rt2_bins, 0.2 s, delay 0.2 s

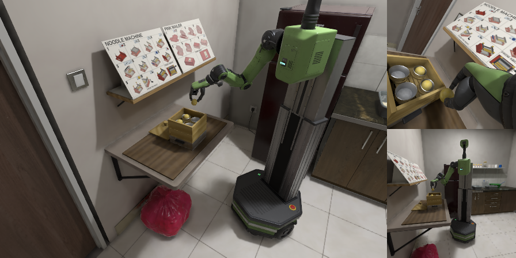R 472 -319 235, 19 -15 -97, 89 -39 24, 14, tips 15 26 124, 15 65 126, 6 44 68, -10 41 60. Base. Camera 995 727 828, -36 -74 -57, -90 45 -1

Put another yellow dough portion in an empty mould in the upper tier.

0 150 157 117 136 142 144 255 128 128 128 128 128 128 128 128 128 128 128 128 128 128 128
